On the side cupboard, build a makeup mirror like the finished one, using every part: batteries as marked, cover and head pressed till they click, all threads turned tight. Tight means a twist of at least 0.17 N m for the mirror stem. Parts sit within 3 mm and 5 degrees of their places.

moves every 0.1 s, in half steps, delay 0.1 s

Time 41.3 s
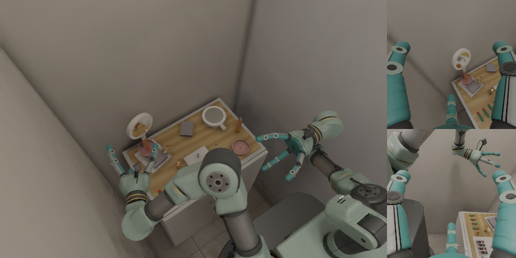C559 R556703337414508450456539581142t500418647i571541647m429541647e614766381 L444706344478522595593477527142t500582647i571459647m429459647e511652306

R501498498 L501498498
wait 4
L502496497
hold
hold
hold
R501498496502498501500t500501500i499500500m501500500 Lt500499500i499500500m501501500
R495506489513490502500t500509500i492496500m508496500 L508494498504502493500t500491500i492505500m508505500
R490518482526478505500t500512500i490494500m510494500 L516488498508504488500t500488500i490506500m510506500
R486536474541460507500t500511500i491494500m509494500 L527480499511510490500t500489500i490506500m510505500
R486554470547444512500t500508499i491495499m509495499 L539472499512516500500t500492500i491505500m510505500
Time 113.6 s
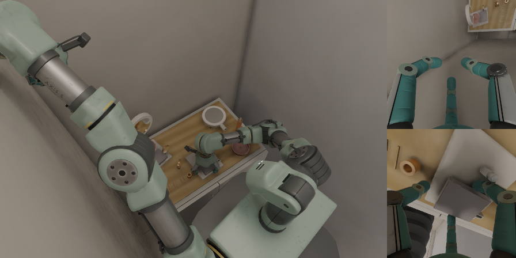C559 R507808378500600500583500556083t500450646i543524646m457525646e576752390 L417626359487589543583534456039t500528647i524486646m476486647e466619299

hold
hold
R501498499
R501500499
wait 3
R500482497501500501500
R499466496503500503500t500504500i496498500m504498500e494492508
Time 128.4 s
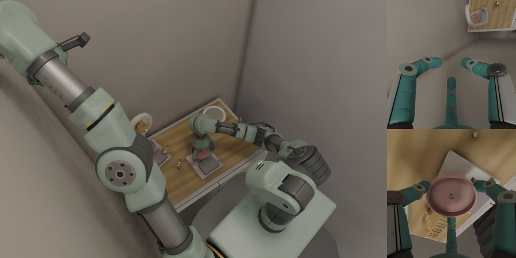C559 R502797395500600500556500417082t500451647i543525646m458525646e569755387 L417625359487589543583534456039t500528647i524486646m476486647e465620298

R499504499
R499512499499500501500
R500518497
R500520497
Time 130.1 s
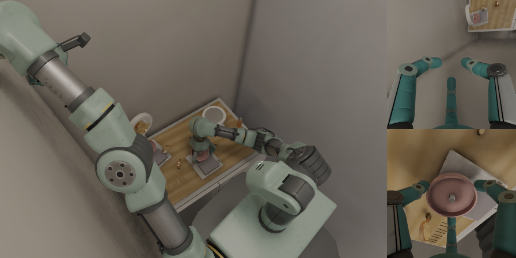C559 R501803395500600499556499417086t500449647i545525646m457526646e569759383 L417626359487589543583534456039t500528647i524486646m476486647e465620298

Rt500495500i505503500m495503500
Ri503502500m496502500
hold
hold
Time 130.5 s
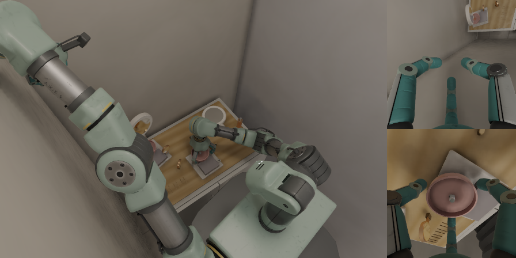C559 R501804395500600499556499417096t500444647i549528646m452528646e569759383 L417626359487589543583534456039t500528647i524486646m476486647e465620298

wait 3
R501480499501500501500i499500500
R500464497503500503500t500505500i496498500m504498500e497490511
R497458494506496509500t500513500i489494500m510494500
R493464490511492514500t500511500i489494500m510494500
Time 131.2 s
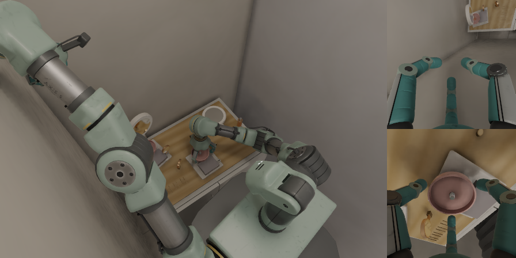C559 R501801395499600500556501417091t500447647i547527646m454527646e569758383 L417626359487589543583534456039t500528647i524486646m476486647e465620298

R489472486517488523500t500511500i489494500m510494500
R483478483522484528500t500512500i490494500m510494500
R480480480527480533500t500512500i490494500m510494500
R475480477531476534500t500512500i490494500m510494500
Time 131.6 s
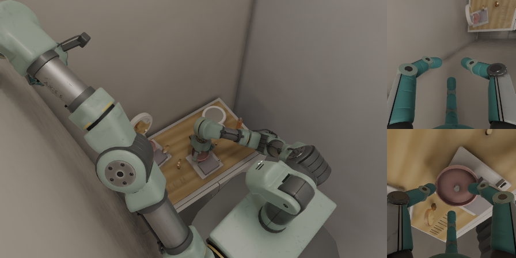C559 R499797393486599509560515422060t500463647i533519646m466520647e572760381 L417626359487589543583534456039t500528647i524486646m476486647e465620298

R472482474532474533500t500511500i490494500m510494500
R466482472534470528500t500505500i496498500m506497500e523526461
R461484469531466520500t500504500i496498500m504497500
R455484469527464510500t500503499i498499499m502498499
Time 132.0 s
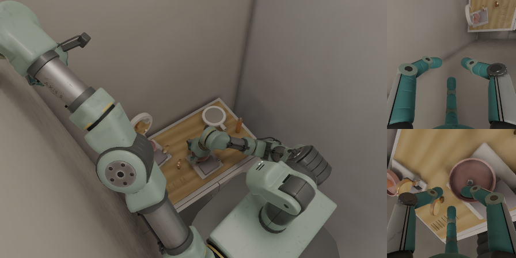C559 R493794390467592522566539436038t500474647i524514646m476514647e577765375 L417626359487589543583534456039t500528647i524486646m476486647e465620298

R452486469517462494500t500506498i493496498m507496498
R452488471507462482500t500501500i499499500m501499500
R453490473496464470500t500504499i495497498m505497498
R458492474489468463500t500497501i501501501m499501501
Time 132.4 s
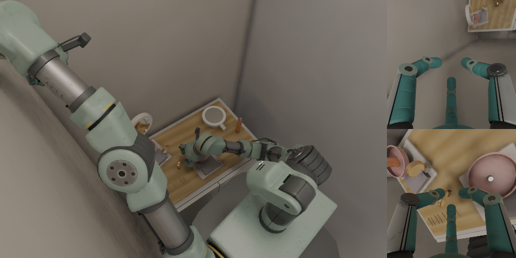C559 R486792385465591523579542455029t500478646i520511646m480511646e572766374 L417626359487589543583534456039t500528647i524486646m476486647e465619299

R462494479485472462500
R469496483480476463500t500497501e408462521
R475496486482480467500e421462517
R482498487483482472500e433466512
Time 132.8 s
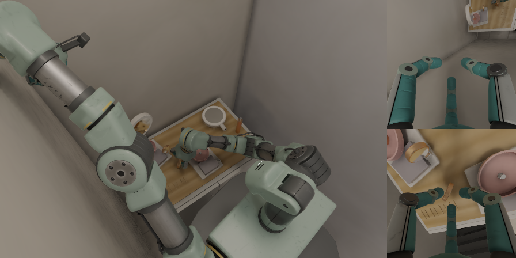C559 R480792382482598511592520466032t500476646i520512646m480512646e557760378 L417626359487589543583534456039t500528647i524486646m476486647e465619299

R487500490487486479500
R490502493490490484500
R496502496
R497500497496498496500
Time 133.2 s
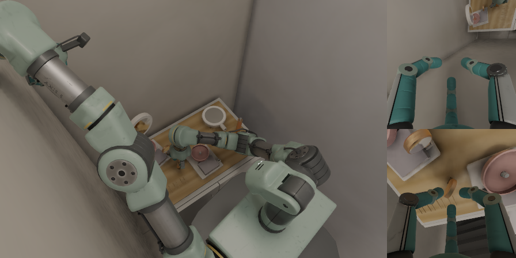C559 R478793380494600502596506472032t500476647i521512646m480512646e549755380 L417626359487589543583534456039t500528647i524486646m476486647e466619299

hold
hold
hold
R503510497501502501500
